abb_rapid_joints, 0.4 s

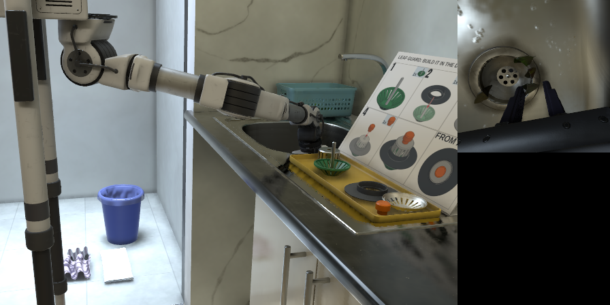R joints 25 80 -102 65 76 -69 -39, 897 84 693, 19 -3 -98, 98 -10 19, 32. Torso joints 599. Base. Camera 241 -1186 1196, 27 92 -28, 96 -27 4
MoveAbsJ [24.7,79.5,-101.6,65.2,75.9,-68.7,-39.1], vmax, fine, tool0;
g_MoveTo 32.0;
Set_torso [598.7];
Set_base [0.0,0.0,0.0];

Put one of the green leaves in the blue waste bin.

MoveAbsJ [24.2,78.8,-102.9,64.1,75.9,-67.0,-39.1], vmax, fine, tool0;
Set_base [0.1,0.0,0.0];
